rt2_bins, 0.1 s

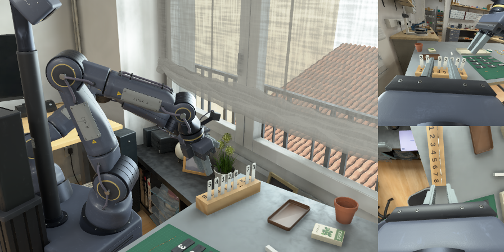R 236 -399 156, 32 -12 -94, -35 -94 0, 26. L 401 -330 154, -35 -93 -7, -94 35 0, 34. Camera -617 -894 664, 79 51 -35, 54 -84 0

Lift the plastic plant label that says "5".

0 130 127 120 128 128 128 195 128 128 128 128 128 128 176
